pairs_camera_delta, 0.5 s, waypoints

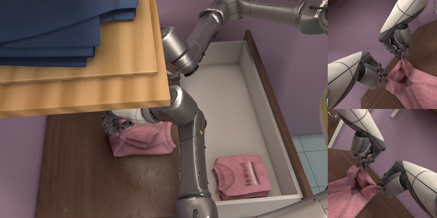R -140 -28 1116, -35 63 69, -85 10 -52, 1, tips 17 40 135, 25 56 136, 7 60 135, -11 51 131. L -132 49 1053, -34 58 74, 89 45 6, 0, tips 17 -43 134, 27 -55 136, 6 -55 135, -11 -51 131. Base. Camera 1150, 1 -63 -77

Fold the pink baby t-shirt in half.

R: position x=+41 y=+9 z=+14 rotation rx=-0.2 ry=-3.9 rz=+3.2 grip=-1 thumb thumb_x=+3 thumb_y=+25 thumb_z=-10 index index_x=-4 index_y=-16 index_z=-6 middle middle_x=+0 middle_y=-5 middle_z=-2 ring ring_x=+0 ring_y=+0 ring_z=+0 | L: position x=+41 y=+8 z=+14 rotation rx=-0.3 ry=-4.4 rz=+3.3 thumb thumb_x=+2 thumb_y=-21 thumb_z=-8 index index_x=-5 index_y=+14 index_z=-6 middle middle_x=-1 middle_y=+4 middle_z=-3 ring ring_x=+0 ring_y=+0 ring_z=+0 | base forward=+0 left=+0 turn_left=+0.0
